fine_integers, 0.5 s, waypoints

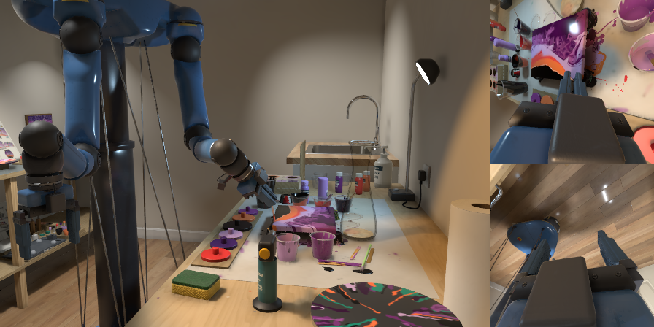R 363 -499 132, 0 0 -100, 1 -100 0, 94. L 549 79 135, 28 65 -70, 25 -76 -61, 9. Base. Camera 1161 -898 426, -58 80 -15, 81 59 -1
36284,-49873,13189,-31404,-84,-47,9400,54885,7933,13464,-23934,-1771,-4579,877,0,0,0

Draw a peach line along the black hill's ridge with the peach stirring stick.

36255,-49838,13197,-31420,9,-2,9400,55058,7580,13494,-24021,-1844,-4618,6,-1,2,1
